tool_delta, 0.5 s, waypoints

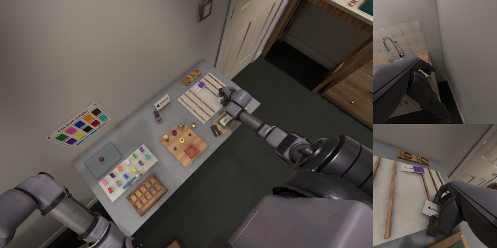R 216 878 499, -11 99 0, -10 -2 99, 18, tips 16 23 109, 23 69 110, 5 43 74, -11 40 66, -27 38 59. L -526 552 -87, -38 91 18, 61 10 79, 96, tips 15 12 123, 26 -105 124, 5 -106 125, -16 -106 122, -40 -102 103. Base. Camera 887, 0 93 36, 100 0 0

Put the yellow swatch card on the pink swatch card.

R500500500500500500484t500505499i499494498m500500496r500500497l500500498 L500500500 B500500500
